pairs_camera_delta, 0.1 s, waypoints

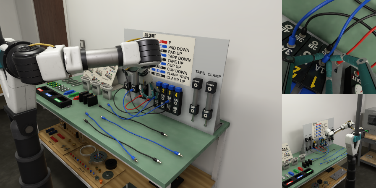R 76 17 1330, 30 67 68, -77 -25 58, 13, tips 0 -22 199, 8 5 198, -7 4 199. Base. Camera 668, 1 -92 -38

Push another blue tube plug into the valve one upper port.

position x=-1 y=+2 z=-2 rotation rx=-1.5 ry=+0.0 rz=+1.2 grip=+11 thumb thumb_x=+0 thumb_y=-4 thumb_z=-1 index index_x=+9 index_y=+5 index_z=+0 middle middle_x=-8 middle_y=+5 middle_z=+0 | base forward=+0 left=+0 turn_left=+0.0
